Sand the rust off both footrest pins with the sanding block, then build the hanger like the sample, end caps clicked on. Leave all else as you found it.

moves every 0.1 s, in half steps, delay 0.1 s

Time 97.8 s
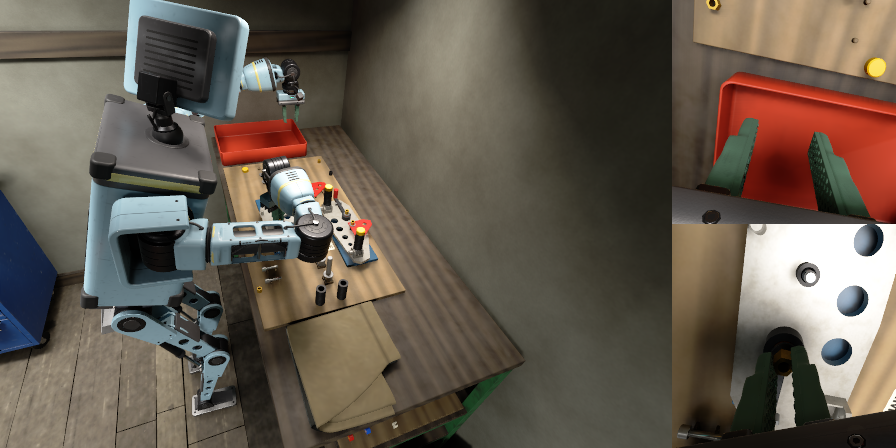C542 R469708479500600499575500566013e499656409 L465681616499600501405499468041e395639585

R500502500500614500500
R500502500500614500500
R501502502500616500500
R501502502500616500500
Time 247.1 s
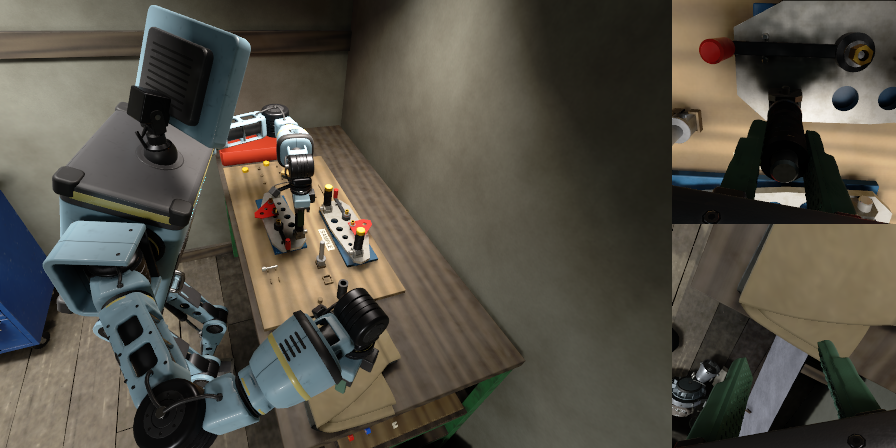C542 R522680332500600500545500589052e455646299 L487700471501600501482499598028e459645543

hold
hold
hold
hold
L500476500
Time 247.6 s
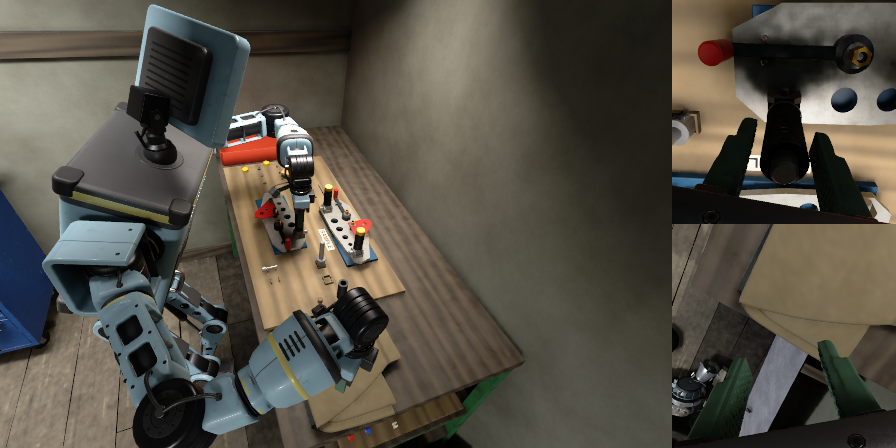C542 R522679332500600500545500589052e455646299 L487700471500600501482499598042e459645543

L502448499
L503426498500498500500
L505418494500496500500
L517434477500492500500
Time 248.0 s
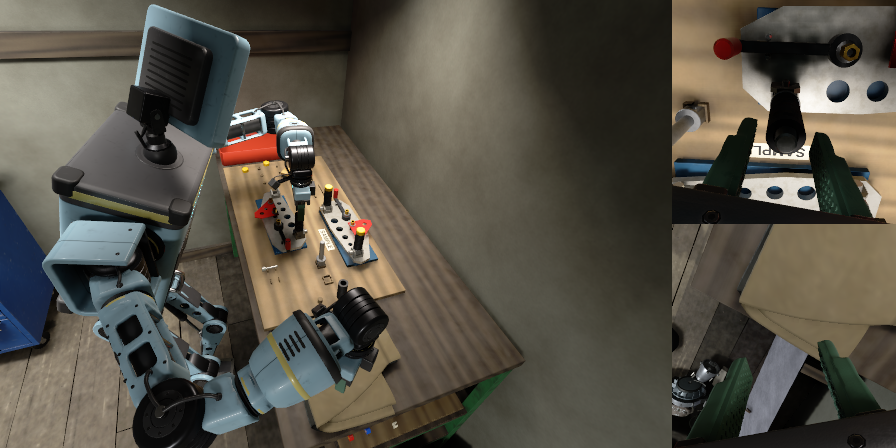C542 R522679332500600500545500589052e455646299 L487690471500600501481499598042e459641542

L533464457500490500500
L547500439500490500500
L555528430500490500500e543504427
L554544429500488500500
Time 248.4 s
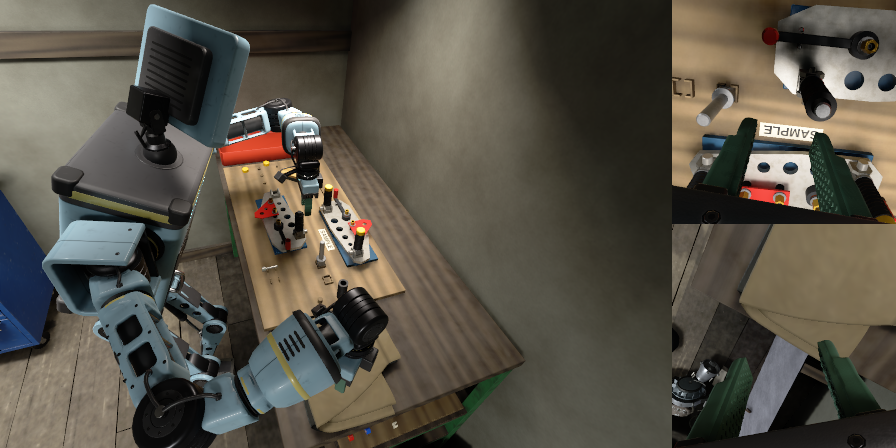C542 R522679332500600500545500589052e455646299 L494681462501600501474499597042e465636533

L550550434500488500500
L538550451500490500500
L523542470499494498500
L512526486
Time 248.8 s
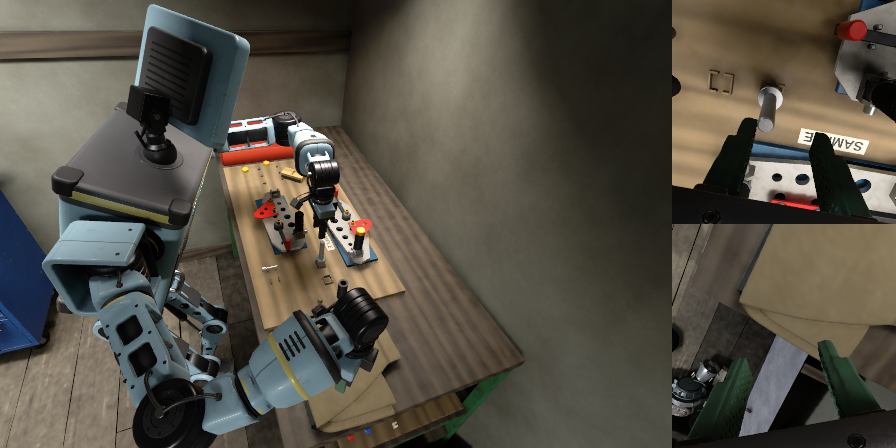C542 R522679332500600500545500589052e455646299 L504691448500600502466498594042e473640518

L506512495499498498500
hold
L500502500
hold
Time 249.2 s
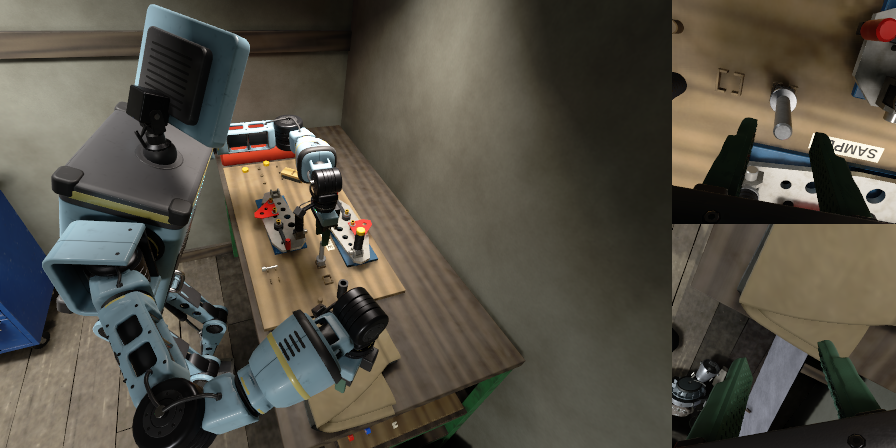C542 R522679332500600500545500589052e455646299 L506694446501600501465499593042e473642516

hold
L503508500
L507518502
L504530502
L501538502
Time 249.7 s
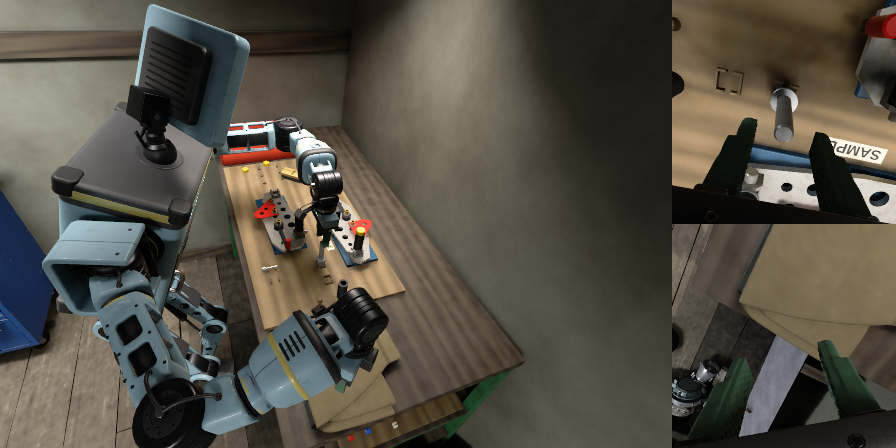C542 R522679332500600500545500589052e455646299 L507697447501600501465499594042e473643516

L500544500
L500548500
L500546500
L500542500
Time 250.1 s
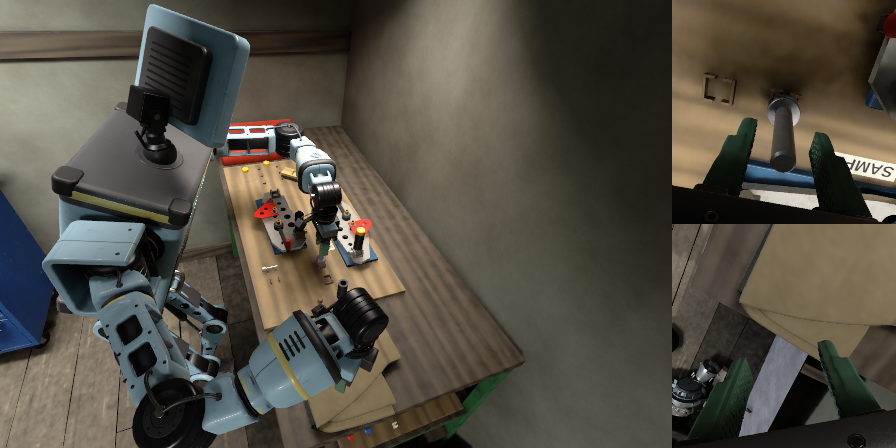C542 R522679332500600500545500589052e455646299 L507707447501600501465499594042e473648516

L500532500
L500520500
L500510500
hold
